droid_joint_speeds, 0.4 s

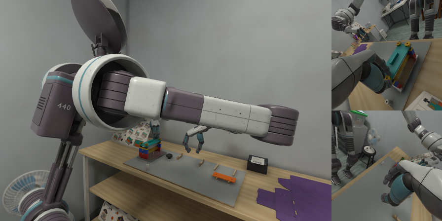R joints 94 51 -87 104 -66 68 112, 593 -134 178, 0 0 -100, -38 93 0, 31, tips 21 32 153, 34 83 155, 9 84 154. L joints 78 51 -63 80 110 -86 -92, 695 309 139, 5 -5 -100, 40 92 -3, 13, tips 24 -41 152, 34 -75 155, 8 -74 154. Torso joints 512. Camera -242 -659 550, 73 67 -14, 68 -73 4

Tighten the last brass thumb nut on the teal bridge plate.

[0.00, 0.00, 0.00, 0.01, -0.01, 0.00, 0.01, 0.74, 0.000, 0.000, 0.000, 0.000, 0.000, 0.000, 0.000, 0.000, 0.000, 0.02, -0.04, -0.01, -0.06, 0.00, -0.13, -0.16, 1.00, 0.007, -0.002, 0.000, 0.002, -0.003, 0.001, 0.000, 0.004, -0.001, 0.000]
